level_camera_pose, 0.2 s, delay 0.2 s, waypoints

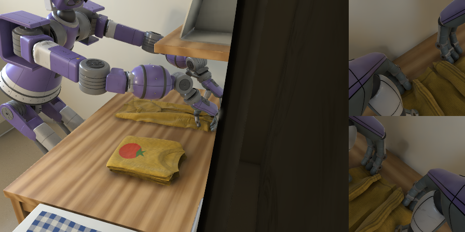R 141 574 964, 1 99 15, 100 0 -4, 35, tips 15 21 124, 21 72 125, 4 72 125, -12 73 122. L 182 574 1074, -6 99 -14, -90 1 43, 36, tips 14 -21 124, 21 -72 125, 4 -73 125, -13 -72 122. Base. Camera 592, 2 49 87, 100 -3 0
R535643491501599515600500496035t500500500i500500500m500500500r500500500 L545644518494599486410501543036t500500500i500500500m500500500r500500500 B500500500

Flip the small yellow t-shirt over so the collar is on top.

R535644491501599515600500496033t500503500i500497500m501497500r500496500 L545644518494599486410500543020t502484497i500509499m500505499r500505500 B500501500
